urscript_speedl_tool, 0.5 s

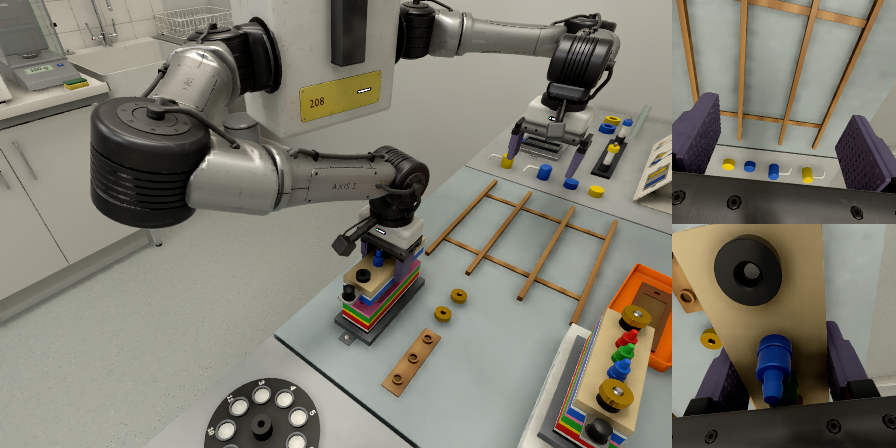R 87 462 483, 0 100 0, -77 0 64, 56. L 382 340 631, 0 100 0, -77 0 64, 94. Base. Camera 1418, 0 62 79, 100 0 0

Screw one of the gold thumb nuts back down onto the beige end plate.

speedl(in_tool([0.000, 0.000, 0.026, 0.00, 0.00, 0.00]), a=5) # right
rq_move(131) # right
speedl(in_tool([0.000, 0.000, 0.000, 0.00, 0.00, 0.00]), a=5) # left
rq_move(0) # left
set_base([0.000, 0.000, 0.000])
